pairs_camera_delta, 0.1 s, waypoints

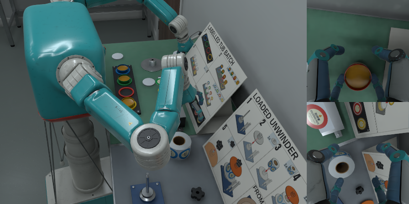R 127 34 1074, 29 69 67, 58 42 -69, 93, tips 0 -53 123, 53 0 123, 0 53 123, -53 0 123. L 189 -220 1550, 35 63 69, 83 13 -54, 75, tips 0 43 123, 42 0 123, 0 -46 123, -45 0 123. Base. Camera 883, 2 -75 -66

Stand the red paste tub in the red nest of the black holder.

R: position x=+0 y=+0 z=+0 rotation rx=+0.7 ry=+0.1 rz=+0.1 grip=+1 thumb thumb_x=+0 thumb_y=+0 thumb_z=+0 index index_x=+0 index_y=+0 index_z=+0 middle middle_x=+0 middle_y=+0 middle_z=+0 ring ring_x=+0 ring_y=+0 ring_z=+0 | L: position x=-1 y=-15 z=-14 rotation rx=-0.1 ry=-0.5 rz=+0.0 grip=-2 thumb thumb_x=+0 thumb_y=+1 thumb_z=+0 index index_x=+2 index_y=+0 index_z=+0 middle middle_x=+0 middle_y=+3 middle_z=+0 ring ring_x=+2 ring_y=+0 ring_z=+0 | base forward=+0 left=+0 turn_left=+0.1
